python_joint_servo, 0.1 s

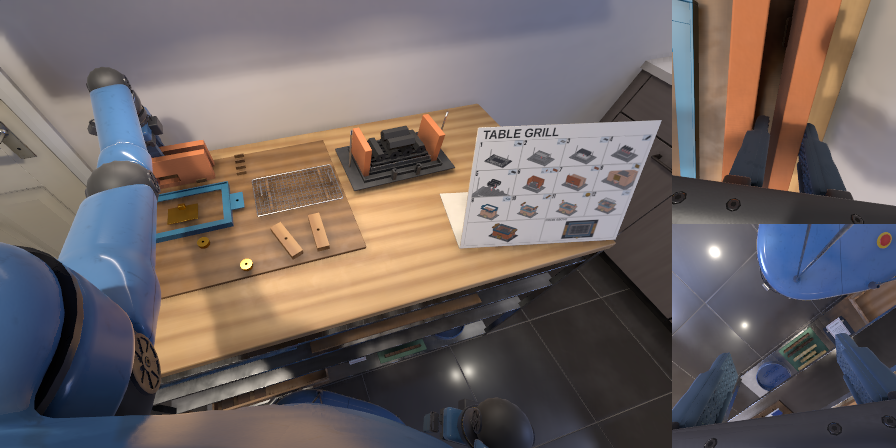R joints -1 -44 143 0 -99 1, 174 -214 780, 0 0 -100, 0 100 0, 94. L joints 40 66 34 2 -89 -99, 630 663 964, 17 10 -98, 85 49 20, 29. Torso joints 613. Base. Camera 102 17 1529, 57 14 -81, 24 -97 0
right.servo_j([-0.014, -0.767, 2.498, 0.003, -1.731, 0.014])
right.gripper.move(0.094)
left.servo_j([0.695, 1.151, 0.599, 0.036, -1.554, -1.736])
left.gripper.move(0.029)
torso.move(0.613)
base.move(0.000, 0.000, 0.000)

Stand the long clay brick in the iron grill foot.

left.servo_j([0.695, 1.152, 0.599, 0.036, -1.555, -1.737])
left.gripper.move(0.010)
